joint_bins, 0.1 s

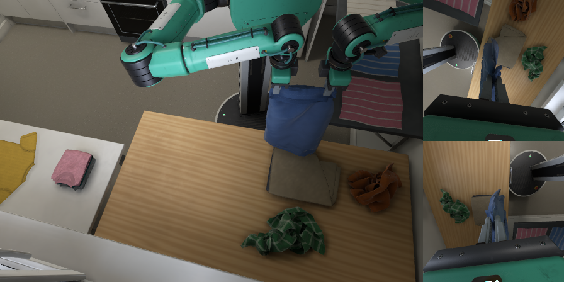R joints 100 29 -81 116 103 -98 10, 462 -63 1291, 1 0 -100, -98 21 -1, 7. L joints 104 31 -87 111 105 -96 -21, 496 82 1294, 1 1 -100, 98 -20 0, 7. Torso joints 818. Base. Camera 949 -250 1984, -44 -4 -90, 10 99 -9

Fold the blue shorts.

128 128 128 128 128 128 128 11 128 128 128 128 128 128 128 9 128 128 128 128
